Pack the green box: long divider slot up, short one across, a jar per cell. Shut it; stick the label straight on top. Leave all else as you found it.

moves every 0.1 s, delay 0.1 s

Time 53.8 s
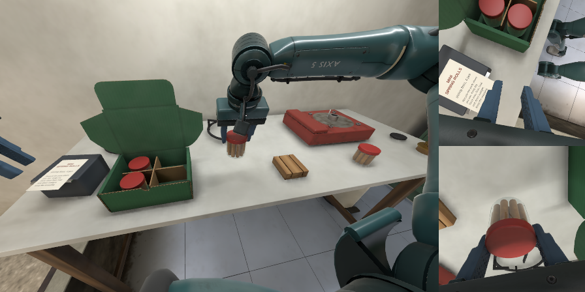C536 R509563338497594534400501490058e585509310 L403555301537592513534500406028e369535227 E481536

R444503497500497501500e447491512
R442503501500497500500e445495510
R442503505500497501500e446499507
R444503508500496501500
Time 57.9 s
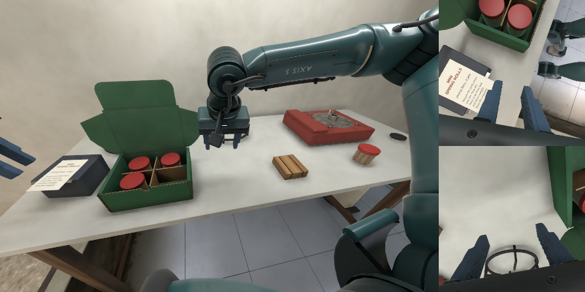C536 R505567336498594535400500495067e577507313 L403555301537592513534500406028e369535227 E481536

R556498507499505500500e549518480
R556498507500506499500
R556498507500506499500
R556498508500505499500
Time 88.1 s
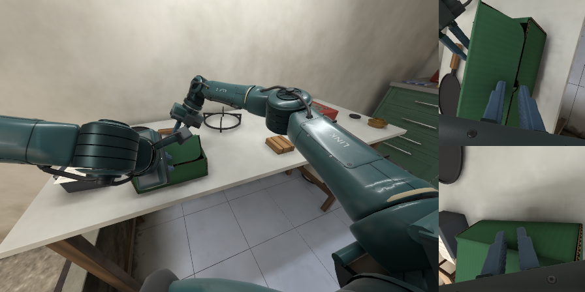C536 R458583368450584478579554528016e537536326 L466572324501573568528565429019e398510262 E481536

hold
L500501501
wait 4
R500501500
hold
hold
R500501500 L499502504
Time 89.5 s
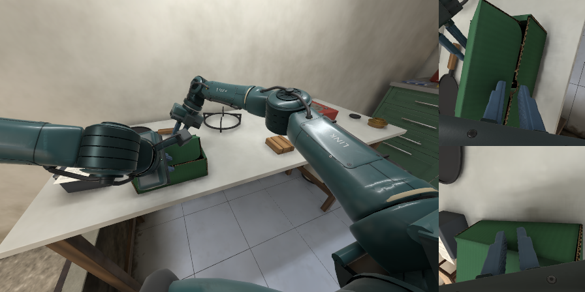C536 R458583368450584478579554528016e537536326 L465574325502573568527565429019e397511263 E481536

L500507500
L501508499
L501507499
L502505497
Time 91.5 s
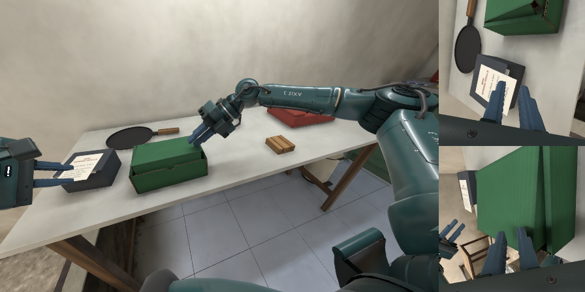C536 R480571342425564482557576533016e587533319 L410567309500571570520569430019e368532210 E481536

R501519499500500500500 L475505500506502503500
R501510499 L488502500503501502500
R500503500 L496500500
R500494500e498493500
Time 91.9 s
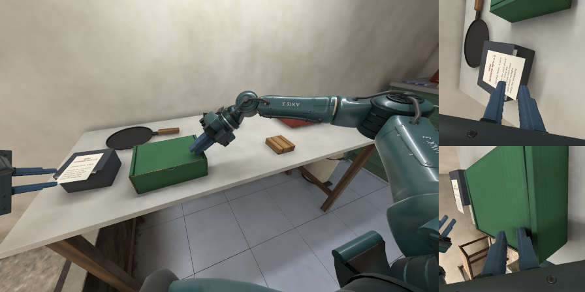C536 R480577342425563482556576533015e588537319 L401569308500566575515574435019e369540200 E481536

R499484503498500499500 L500500500500500500500
R493479516495500498500 L500500500
R488482529492500497500
R484488536490500496500
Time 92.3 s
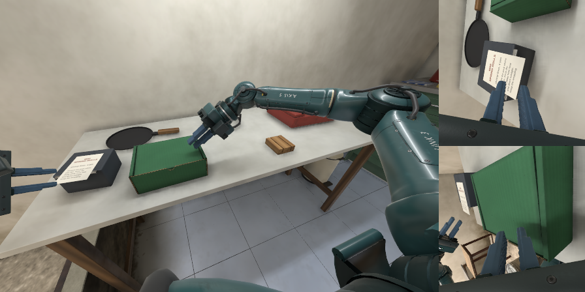C536 R478571346426564479558576529016e585534320 L401569308500566575515574435019e368541200 E481536

R484492536490500496500
R486494529491500497500
R491497520494500498500
R496498511
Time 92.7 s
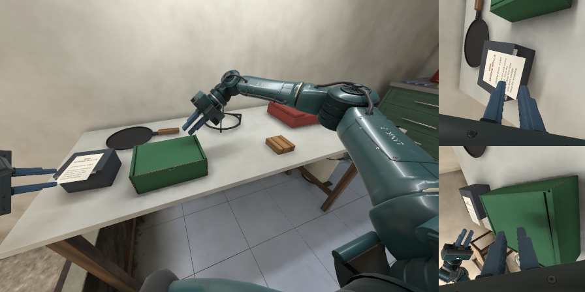C536 R472568359430564470562576519016e568534326 L401569308500566575515574435019e369540200 E481536

hold
R500500501
hold
L500500500500500500525
hold
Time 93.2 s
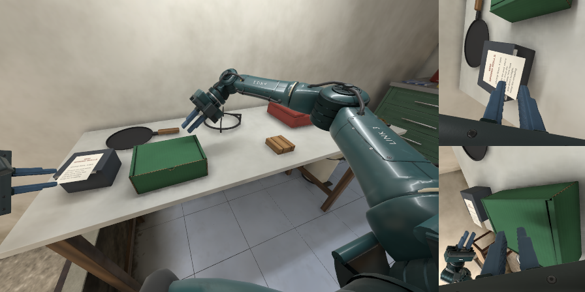C536 R472567361430564469562576518016e564535327 L401569308500566575515574435019e369540200 E481536

hold
hold
hold
hold
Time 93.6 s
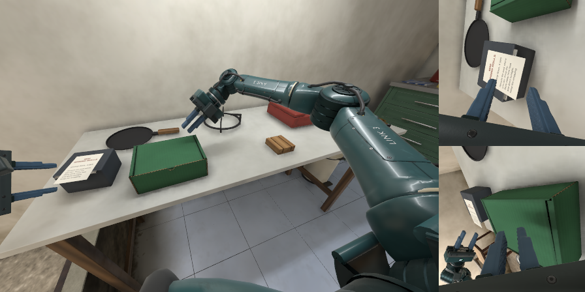C536 R472567361430564469562576518016e564535327 L401569308500566575515574435044e369540200 E481536

L500501501
L500505505
L499510510500499500500
L499513513
L500513514
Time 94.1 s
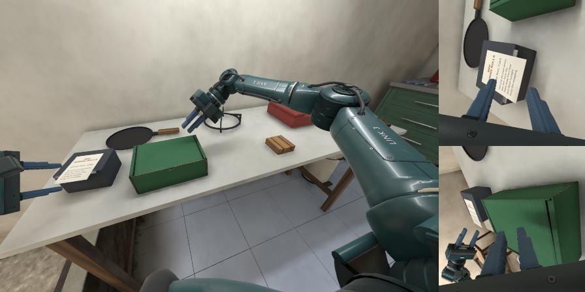C536 R472567361430564469562576518016e564534327 L401572311500566575516574435044e368540202 E481536

L500511513e500492514
L500509511
L500505506
hold
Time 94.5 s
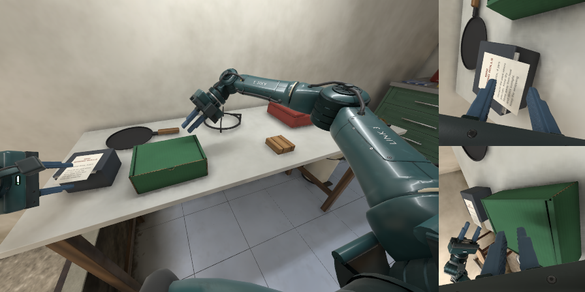C536 R472567361430564469562576518016e564534327 L401576316500566575516574435044e368537207 E481536

hold
L500500500
L500500500500500500460
L500500500500500500460
L500500500500500500460
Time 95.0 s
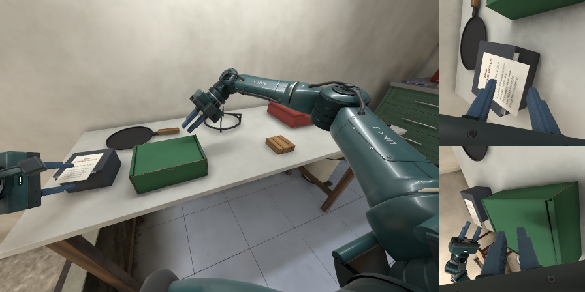C536 R472567361430564469562576518016e564534327 L401576316500566575516574435040e368537208 E481536

L500500500500500500464
hold
hold
hold
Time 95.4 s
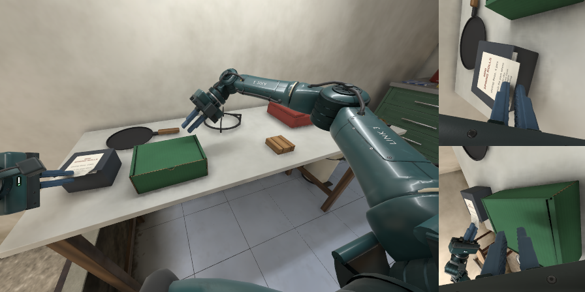C536 R472567361430564469562576518016e564534327 L401576316499566575516574435005e368537207 E481536

hold
L501506499
L500499500
L499490502
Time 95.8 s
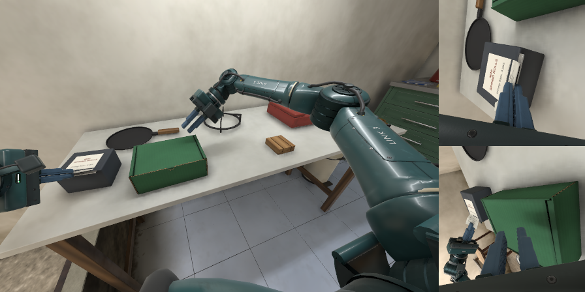C536 R472567361430564469562576518016e564534327 L401574317499564577515576437001e368537208 E481536

L499479505
L498468508
L498464506
L500461505500499500500
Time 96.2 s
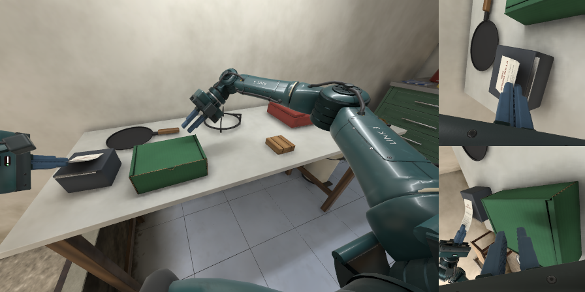C536 R472567361430564469562576518016e564534327 L400564319500566575516574435000e368534210 E481536

L508463511500498500500e505477516
L518467521500497500500
L526476532500495500500
L531483538500494500500
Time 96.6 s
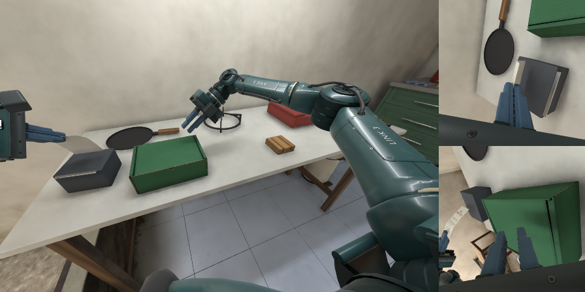C536 R472567361430564469562576518016e564534327 L405550326497566575518574436000e370525217 E481536

L537488539500495500500
L542491536500495501500e528472549
R500500500 L546498527501496501500e530476543
L550503517501497500500e530481537
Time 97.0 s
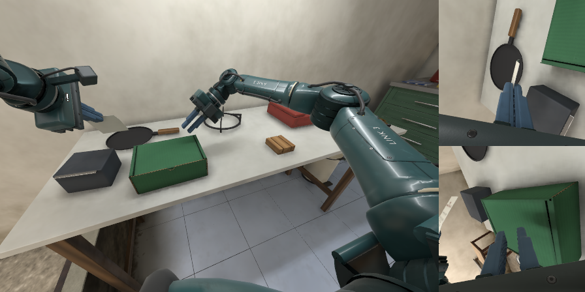C536 R472567361430564469562576518016e565534327 L422545341491566574523574437000e380513238 E481536

L553510506
L554514499500499500500
L552517494
L549517492
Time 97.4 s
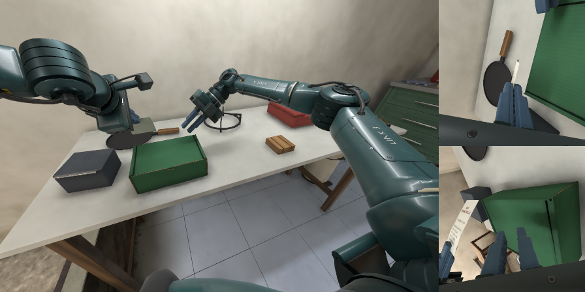C536 R472567361430564469562576518016e564534327 L444549344489566574524574437000e392506252 E481536

L540514493e524493519
L527510495
L514505497
hold
